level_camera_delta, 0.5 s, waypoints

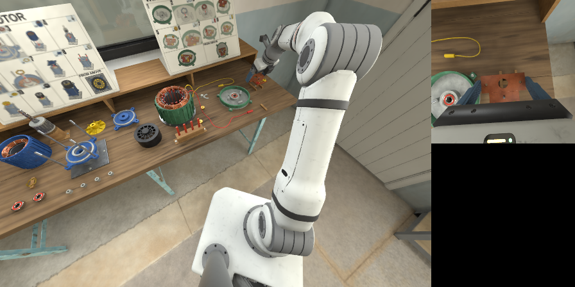R 213 450 705, -19 92 35, 88 -1 48, 95. Camera 1316, 0 84 54, 100 0 0

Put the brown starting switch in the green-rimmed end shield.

R427471416500500500490
